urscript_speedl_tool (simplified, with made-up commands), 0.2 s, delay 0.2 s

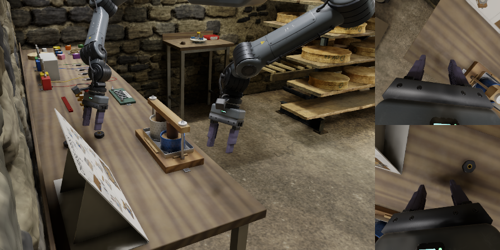R -369 537 1176, -18 95 -25, -81 0 59, 60. L 106 469 887, -19 95 -26, -80 0 61, 57. Base. Camera 653, 1 41 91, 100 -1 0

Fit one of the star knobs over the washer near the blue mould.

right: speedl(in_tool([0.066, 0.187, 0.088, -0.16, 0.01, 0.47]), a=5)
right: rq_move(77)
left: speedl(in_tool([0.000, 0.000, 0.000, 0.00, 0.00, 0.00]), a=5)
left: rq_move(99)
set_base([0.000, 0.000, 0.00])
